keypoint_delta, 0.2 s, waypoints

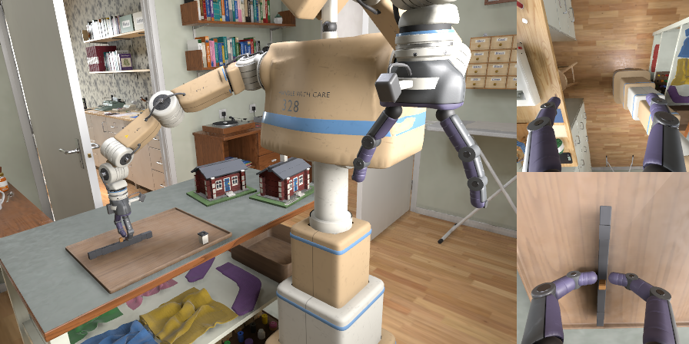R -469 544 1069, 0 100 0, 66 0 -75, 15, tips 0 -16 130, 0 15 131. L 185 157 424, 0 100 0, -71 0 71, 126, tips 0 75 146, 0 -74 147. Base. Camera 575, -2 30 95, 100 5 0

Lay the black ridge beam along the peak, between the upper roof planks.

R500508500496499503502499496t500500500i500499499 L500500500 B500500500
